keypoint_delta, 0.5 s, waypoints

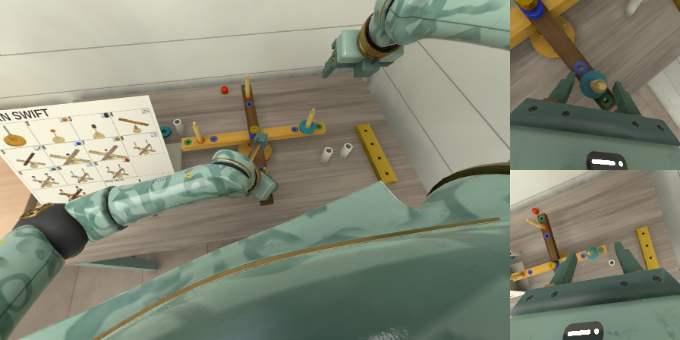R 204 321 427, -3 86 50, 100 1 5, 68. L 24 508 240, 33 87 38, 75 0 -66, 68. Base. Camera 638, 0 89 47, 100 0 0

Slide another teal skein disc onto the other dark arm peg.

R500500500 L477424491495502511486500501 B500500500
